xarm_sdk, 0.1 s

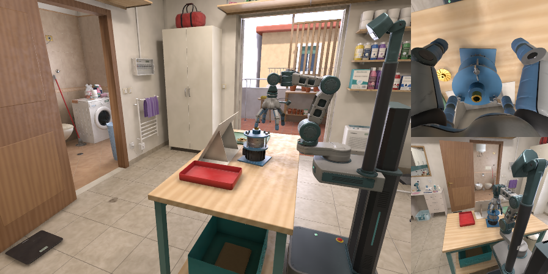R 439 58 253, 0 0 -100, 83 56 0, 150, tips 0 -84 158, 85 0 158, 0 85 158, -85 0 158. Base. Camera 291 1435 585, 36 -88 -29, -93 -38 -1
arm.set_servo_cartesian([439.4, 58.5, 252.8, 179.9, 0.0, 123.8])
arm.set_gripper_position(797)
arm.move_thumb(0.0, -84.4, 158.1)
arm.move_index(85.5, 0.0, 158.2)
arm.move_middle(0.0, 85.0, 158.0)
arm.move_ring(-85.1, 0.0, 158.2)
base.move(0.0, 0.0, 0.0)

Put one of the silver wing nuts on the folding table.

arm.set_servo_cartesian([440.6, 57.6, 250.2, 179.9, 0.0, 124.9])
arm.set_gripper_position(709)
arm.move_thumb(0.0, -74.2, 157.0)
arm.move_index(75.7, 0.0, 157.1)
arm.move_middle(0.0, 74.3, 157.0)
arm.move_ring(-75.4, 0.0, 157.1)
base.move(-0.1, 0.0, 0.0)
